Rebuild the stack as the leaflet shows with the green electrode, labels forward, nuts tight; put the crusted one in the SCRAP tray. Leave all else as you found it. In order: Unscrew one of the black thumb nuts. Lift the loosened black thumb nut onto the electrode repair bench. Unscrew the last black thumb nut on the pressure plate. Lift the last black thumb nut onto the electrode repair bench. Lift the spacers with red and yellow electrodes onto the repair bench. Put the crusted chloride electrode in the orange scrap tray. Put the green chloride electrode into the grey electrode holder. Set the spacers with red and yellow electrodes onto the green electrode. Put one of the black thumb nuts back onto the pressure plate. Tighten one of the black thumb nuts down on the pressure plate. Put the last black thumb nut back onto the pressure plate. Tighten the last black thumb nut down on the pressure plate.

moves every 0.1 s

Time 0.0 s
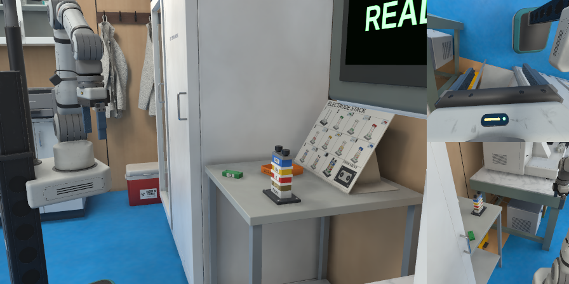C512 R421545498501600500441501581110e377457574

hold
B500500496
B500500487
B500500471
B500500454
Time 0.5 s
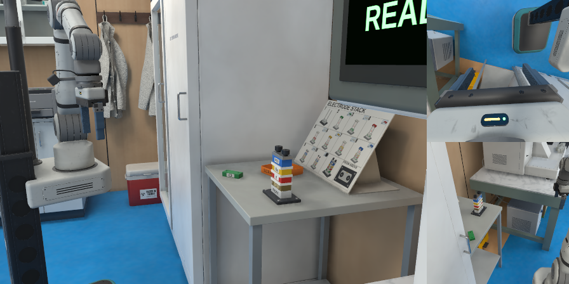C512 R420545497501600500443501582110e377457574

R499500499 B500500437
B500500424
B501501410
R500500500 B500502401
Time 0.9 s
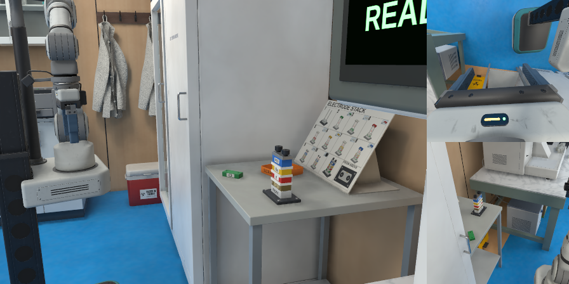C512 R407545488501600500455501589110e376457570

B500503394
B501503389
R500501499500501500500 B501504389
B500506398
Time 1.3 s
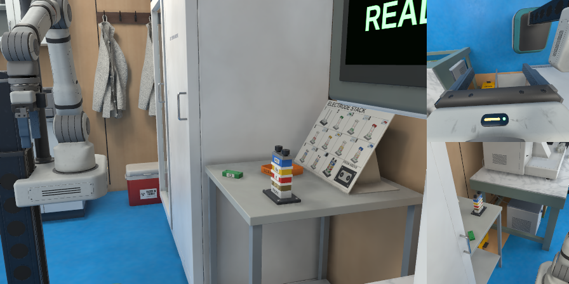C512 R385546478500600500476500597110e372457565

R498499502 B500506406
B501506416
R504501498 B499509434
R499499502 B500510452
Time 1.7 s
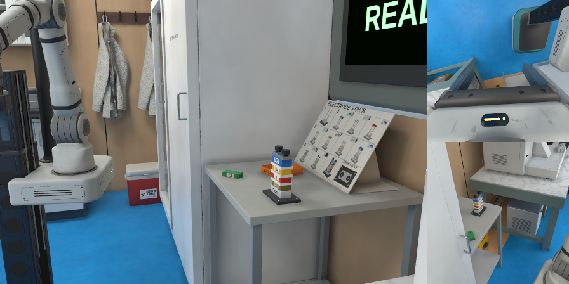C512 R365545474501600500493501600110e368457561

R501500501500499500500 B501509467
B504510477
B512511478
B521510468
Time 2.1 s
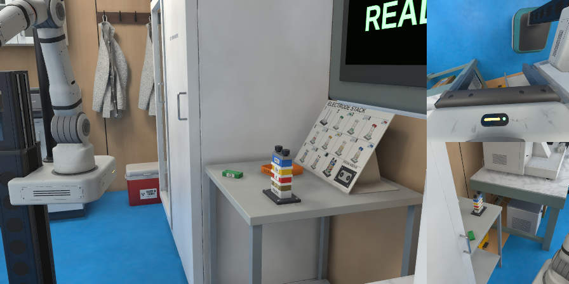C512 R363545473501600499496501600110e370457561

B529509454
B537507438
B544506425
R500500499 B549504414
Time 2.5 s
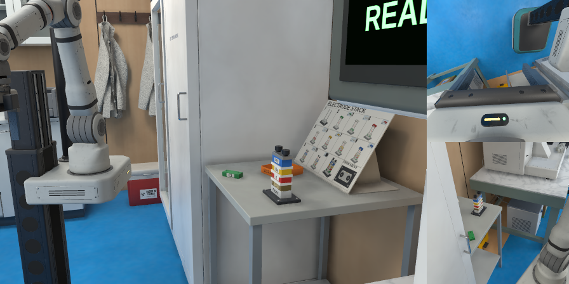C512 R373545473501600499502501600110e385457560

B552503409
B553502406
B551500404
B547499408
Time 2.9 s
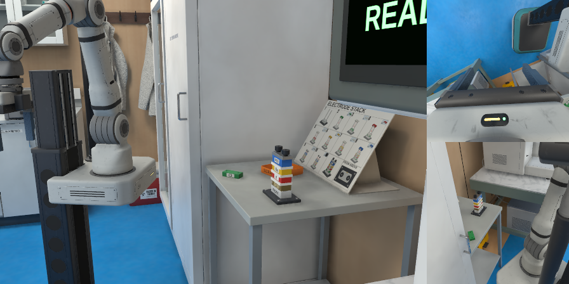C512 R382545471500600499515500599110e404457556

B541498416
B534497426
B526496439
R500500500 B516496453
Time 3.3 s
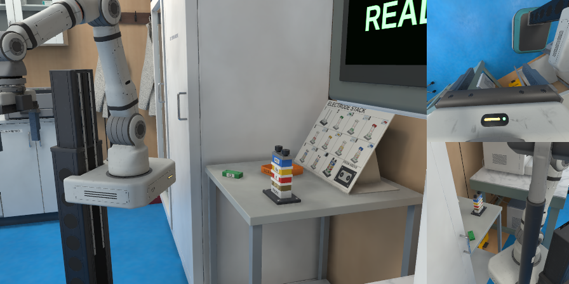C512 R382546471500600499528500596110e416457552

B507496469
hold
R500500499
hold
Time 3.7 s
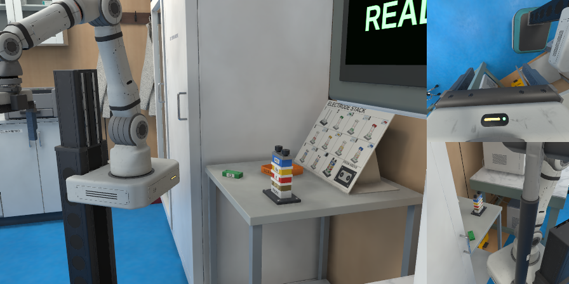C512 R379545472500600499532501595110e417457552

hold
R501500500
hold
hold
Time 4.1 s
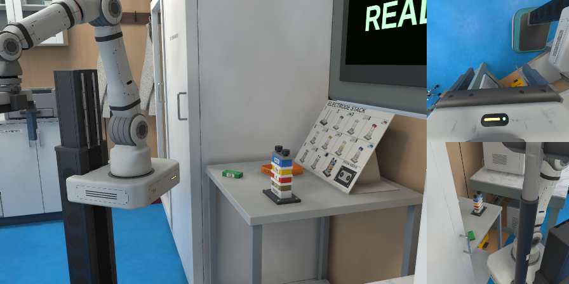C512 R379545472500600499533501595110e417457552

R502500501500500500460 B500500500
R510500504500501500460
R521501508500502500460
R535501514500503500460
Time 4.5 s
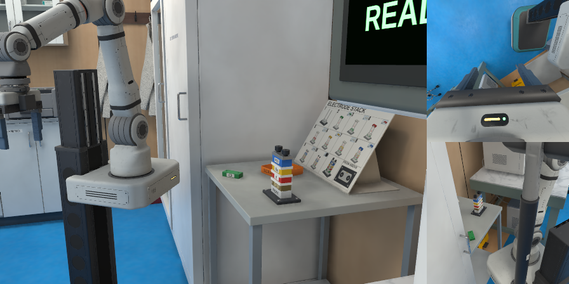C512 R385546475500600499535500594087e418456554

R546502518501504500460
R551502520500505500460
R551502520500505500467
R551502521500505499500
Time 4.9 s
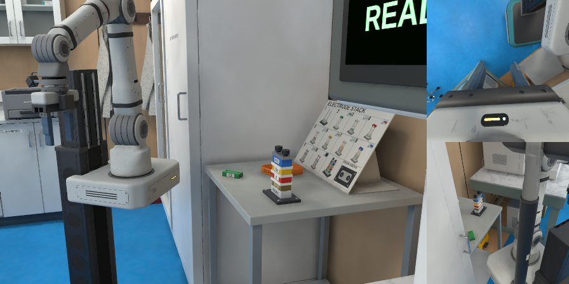C512 R407547484500600499541501591051e425454566

R551502521500505499500
R551502520500505499500
R552502520500505500500
R552502520501505500500
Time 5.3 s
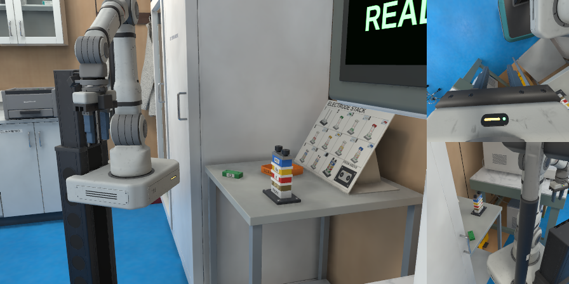C512 R429548493499600499548501588041e426454578

R552502520501505499500
R551502520500505499500
R552502520500505499500
R552502520500505499500
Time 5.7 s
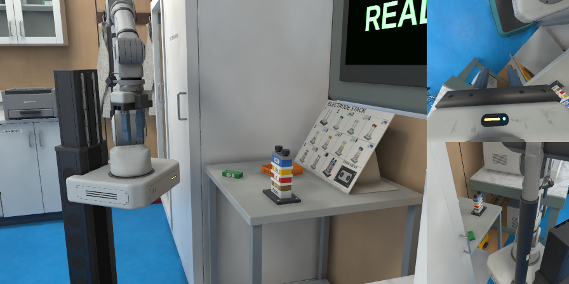C512 R450549501499600500554501584041e423455582

R552503520500505499500
R552503520500505499500
R552502520500505499500
R552502520501505499500
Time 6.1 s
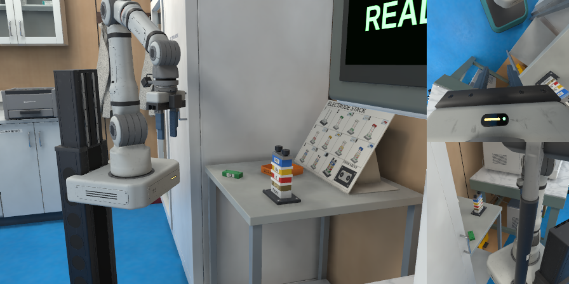C512 R472550510499600499560501580041e421455579

R552502520501505499500
R553503520500505499500
R553503520500505499500
R553502520500505499500
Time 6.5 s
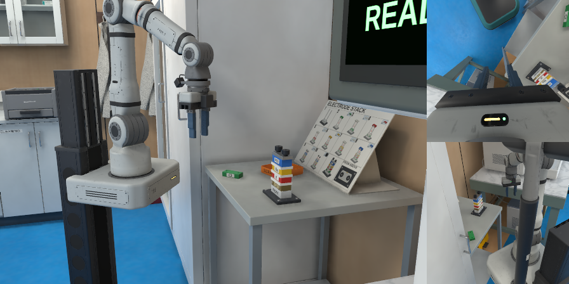C512 R494551519499600499566501575041e426454572

R553502520501505499500
R553503520501505499500
R553503520500505499500
R553503520500505499500
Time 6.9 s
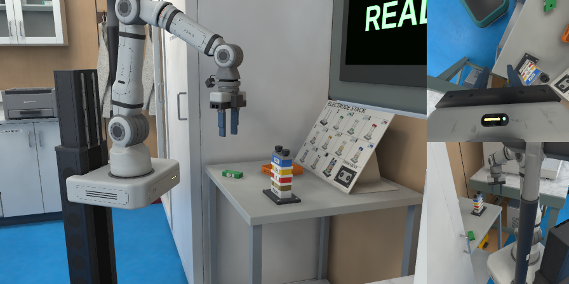C512 R516552528500600499572501570041e438455566

R552503520500505499500
R553503519500505499500
R553503520500505499500
R552503520501505500500
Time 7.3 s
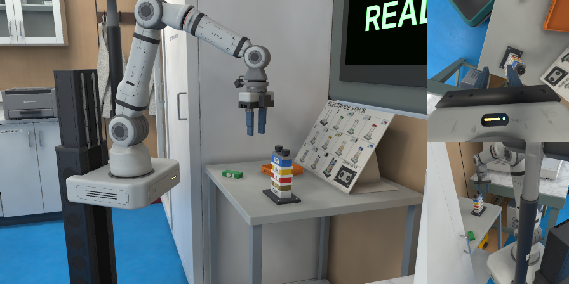C512 R538553537500600499577501564041e454459563

R550503519501505500500
R541502515500504499500
R529501511
R515500506500501499500
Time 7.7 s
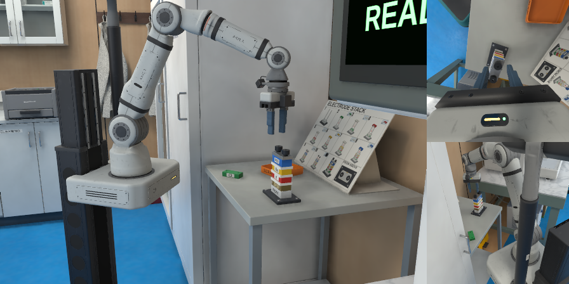C512 R553554543500600500579500561041e467464562

hold
hold
hold
hold
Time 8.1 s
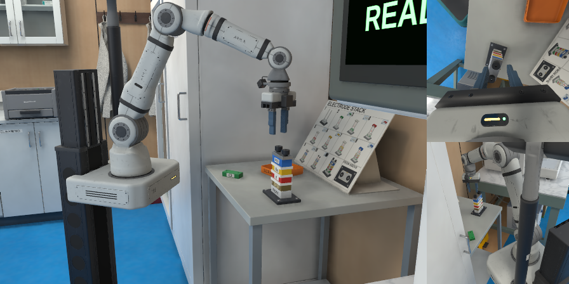C512 R553554543500600500580500560041e468464562

R501508497
R501517494
R501523492
R501525493
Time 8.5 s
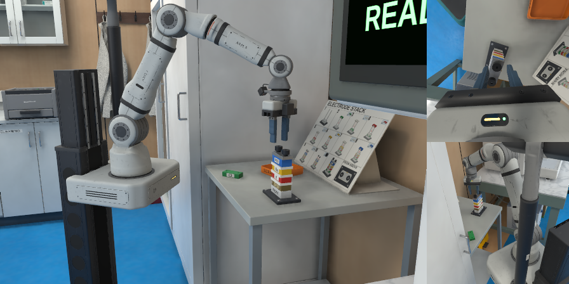C512 R554561541500600500580500560041e471465561

R500522496
R500518498
R500510500
hold
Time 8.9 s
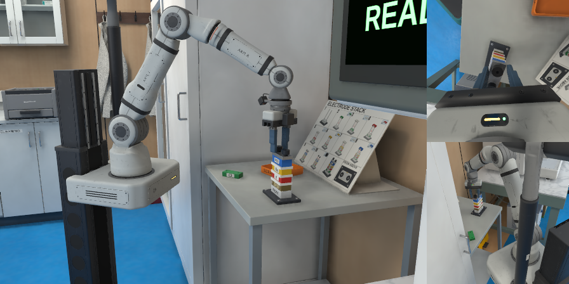C512 R554568540500600500580500560041e474467560

hold
R500499500500500500475
hold
hold
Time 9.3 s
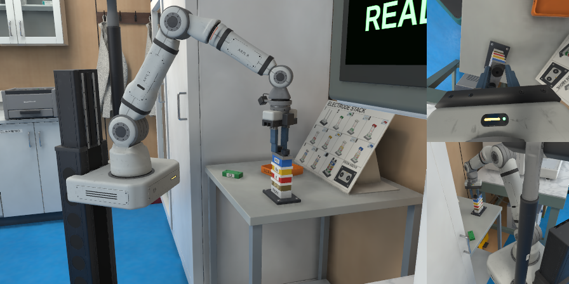C512 R554568540500600500580500560028e474467560

hold
R500500500
hold
hold
R500500500500500500491
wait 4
R500500500500478500500
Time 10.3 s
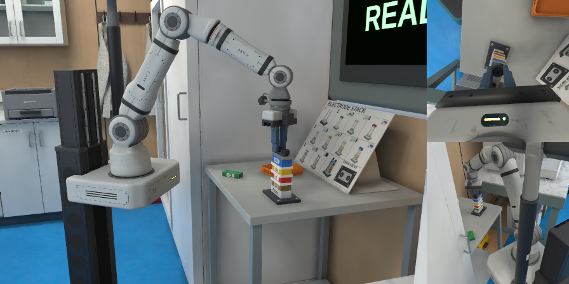C512 R554568540500600500580500560022e474467560

R500500500501456500500
R500500500501446500500
R500500500501445500500
R500500500501446500500
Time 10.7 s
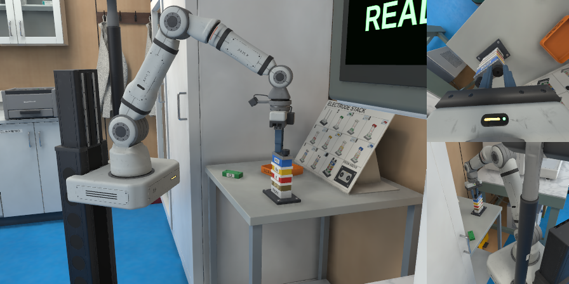C512 R554568540500600500520500598022e474467560

R500500500501446500500
R500500500501446501500
R500500499500446501500
R500500499500446500500
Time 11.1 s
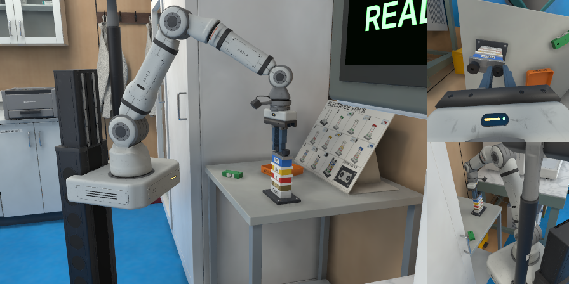C512 R554567540500600500444500583022e474467560

R500500499500446500500
R500500499500445501500
R500500499500445501500
R500500499500446501500
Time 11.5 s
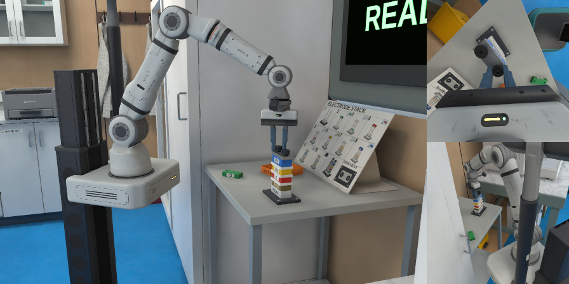C512 R554567540501600500401501517022e474467560

R500500499500446501500
R501500499501446501500
R501500499501446501500
R501500499500446501500
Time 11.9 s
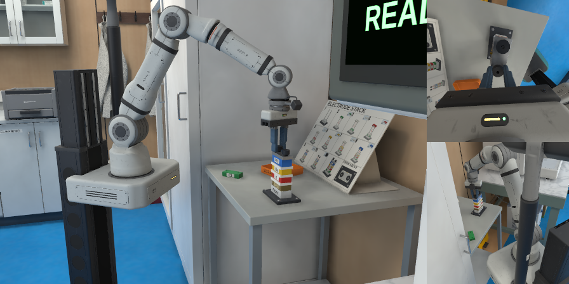C512 R554567540500600500419500442022e474467560

R501500499500449500510
R501500499500468500500
R501500499500488500500
hold
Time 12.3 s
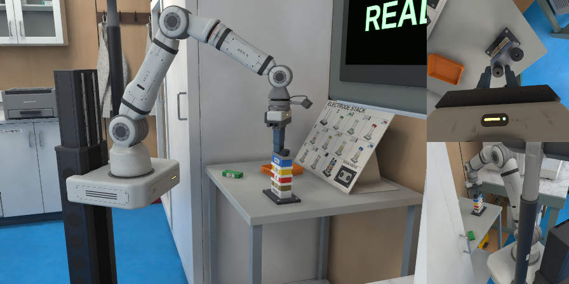C512 R554568540500600500456500410032e474467560

hold
hold
R500500500500523500500
R500500500500547500500
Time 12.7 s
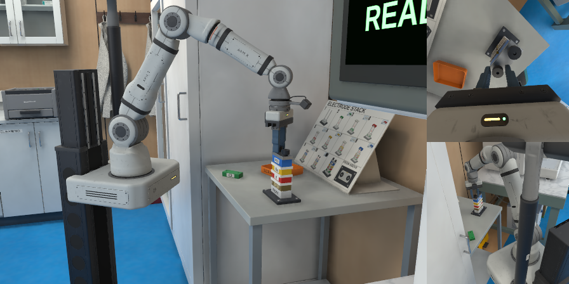C512 R554568540500600500437500422032e474467560

R500500500500556500500
R500500500500556500500
R500499500499556500500
R500499500499557500500
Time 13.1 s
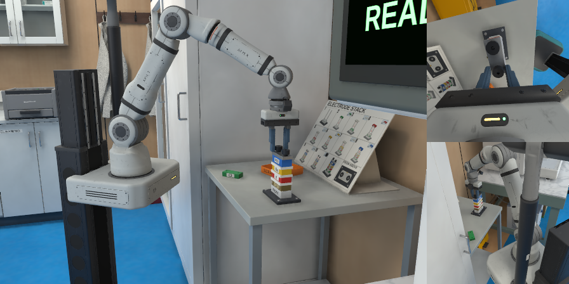C512 R554567540500600500400500494032e474467560

R500500500500557500500
R500500500500556500500
R500500500500556500500
R500500501500556500500
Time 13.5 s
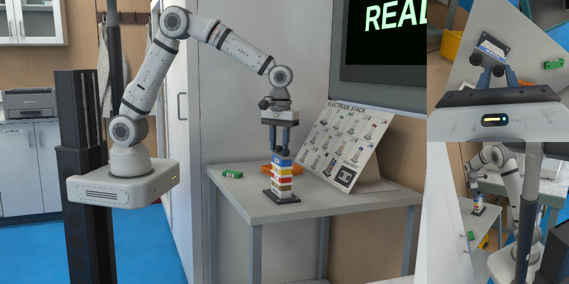C512 R554567540500600500429500570032e474467560

R499500500500557500500
R500500500500557500500
R500499500500556500500
R500500500500556500500
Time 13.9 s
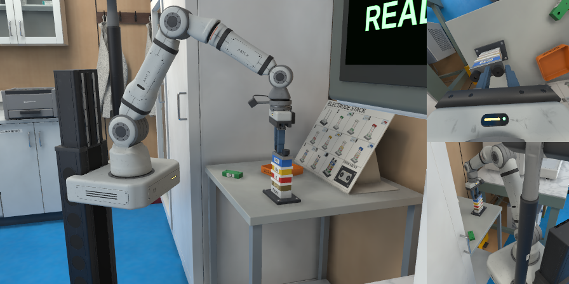C512 R554567540500600500504500600032e474467560

R500500500499556500500
R500500500499556500500
R500500500500557500500
R499500500500557500500
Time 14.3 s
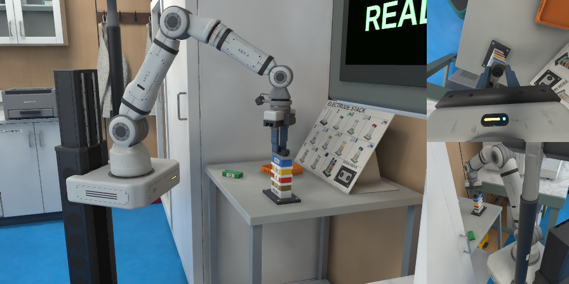C512 R554568540500600500577500564032e474467560

R499500500500556500500
R500499500500556500500
R500499500500557499500
R500500500499557500500
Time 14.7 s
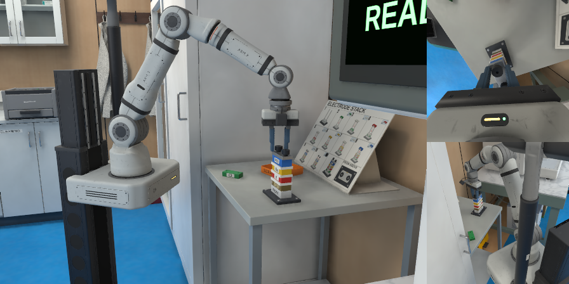C512 R554567540500600500599500486032e474467560

R500500500499556500500
R500500500500556500500
R500500500500556499500
R500499500499556500500
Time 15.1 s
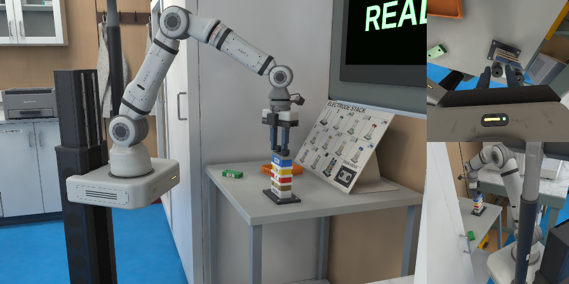C512 R554568540500600500556500417032e474467560

R500499501499556500500
R500500500500553500483
R499500500500535499500
R500500500500515500500
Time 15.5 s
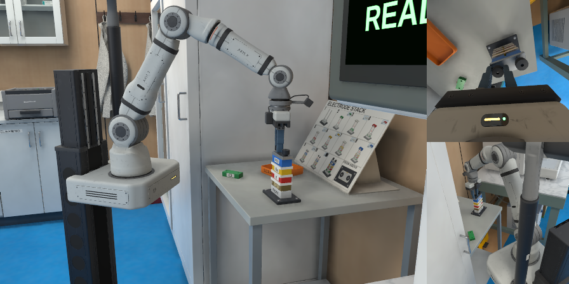C512 R554567540500600500498500400025e474467560

hold
hold
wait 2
R500500500500476500500
R500500500500453500500
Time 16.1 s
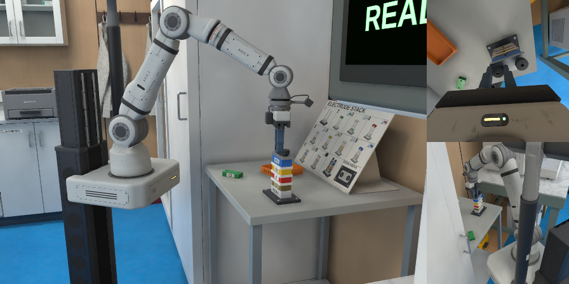C512 R554567540500600500509500400024e474467560

R500500499500444500500
R500500499500444500500
R500500499501444500500
R500500499501443500500
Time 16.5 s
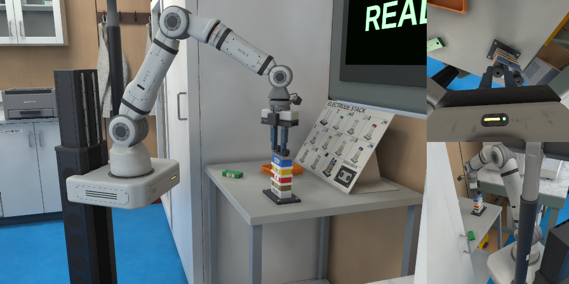C512 R554567540500600500580500439024e474467560

R500500499500443500500
R500500499500443500500
R500500499500443501500
R501500499500444501500
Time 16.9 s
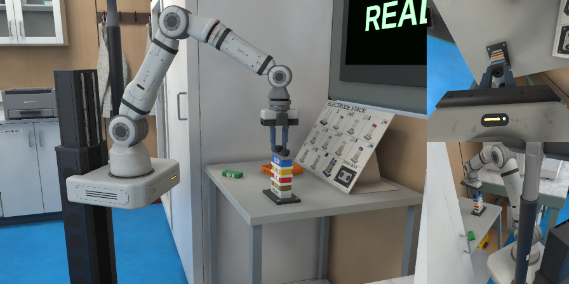C512 R554567540501600500598500519024e474467560

R501500499500444501500
R501500499500443501500
R501500499500443501500
R501500499500443501500
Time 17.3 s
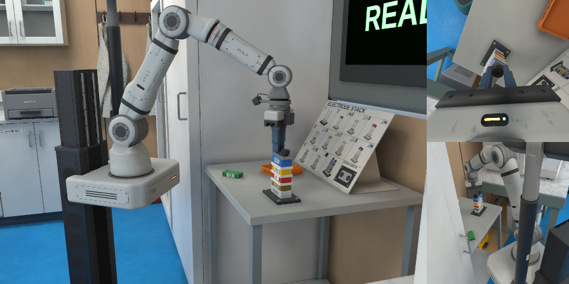C512 R554567540500600500552500586024e474467560

R501500499500443500500
R501500499500444500500
R501500499500444500500
R501500500500443500500
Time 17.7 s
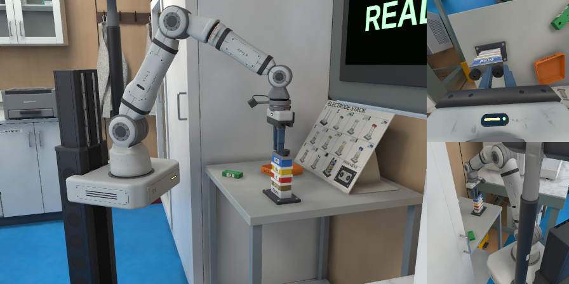C512 R554567540500600500471500596024e473467560

R501500500501443500500
R501500500501443501500
R501500500500444501500
R501500500500444500500
